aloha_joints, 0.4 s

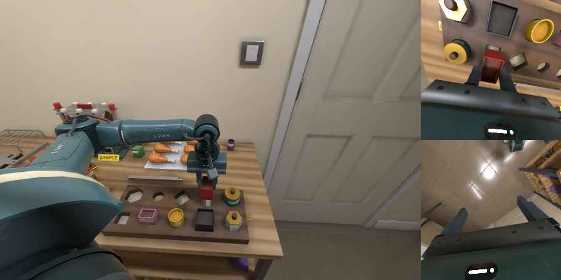R joints 143 81 -111 111 -70 116 -146, 330 -399 330, 0 0 -100, 0 100 0, 110. L joints 70 62 -75 117 -99 92 -95, 395 262 99, -1 0 -100, -51 86 1, 35. Torso joints 337. Base. Head 34 34. Camera 102 50 523, 68 46 -57, 56 -83 0
[1.222, 1.079, -1.310, 2.048, -1.728, 1.610, -1.656, 0.32, 2.496, 1.409, -1.941, 1.944, -1.221, 2.019, -2.553, 1.00, 0.337, 0.000, 0.000, 0.000, 0.599, 0.602]

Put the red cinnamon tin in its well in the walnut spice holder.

[1.189, 1.085, -1.323, 2.042, -1.759, 1.571, -1.663, 0.01, 2.495, 1.408, -1.941, 1.944, -1.221, 2.019, -2.553, 1.00, 0.337, 0.000, 0.000, 0.000, 0.599, 0.602]
